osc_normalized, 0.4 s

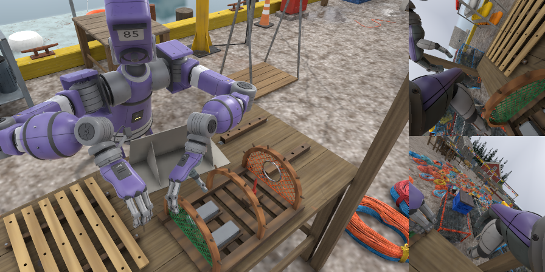R 570 -269 350, 22 -8 -97, 97 12 21, 51, tips 15 14 124, 21 80 126, 4 80 125, -12 80 122. L 554 -103 258, 48 -3 -87, 0 100 -3, 96, tips 15 12 123, 21 -103 125, 4 -106 125, -13 -107 122. Base. Camera 1006 -425 962, -59 49 -64, 62 78 2

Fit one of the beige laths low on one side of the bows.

[-0.406, -0.251, -0.242, -0.079, 0.108, 0.426, 0.27, 0.005, 0.084, -0.013, 0.000, -0.056, -0.008, 0.000, -0.040, -0.005, 0.000, -0.011, 0.000, 0.000, 0.000, 0.000, 0.000, 0.000, 0.000, -1.00, 0.000, 0.000, 0.000, 0.000, 0.000, 0.000, 0.000, 0.000, 0.000, 0.000, 0.000, 0.000, 0.000, 0.000, 0.000]
